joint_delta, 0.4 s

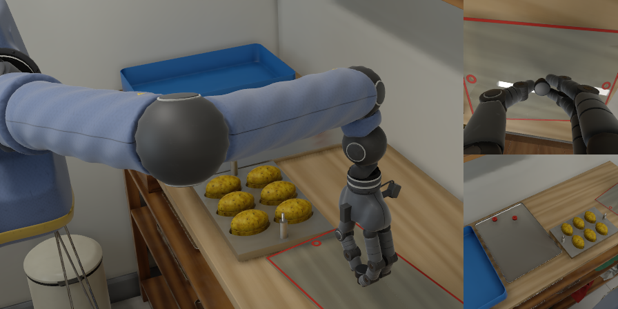R joints 129 68 -136 110 -76 9 -153, 645 -554 70, 1 0 -100, 19 -98 1, 19, tips 0 -21 176, 15 18 178, -15 22 179. Torso joints 611. Base. Camera 68 -1606 958, 27 84 -47, 94 -33 -6

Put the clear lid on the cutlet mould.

R528479538540461541565485t500524490i500482493m500479492 B500500500
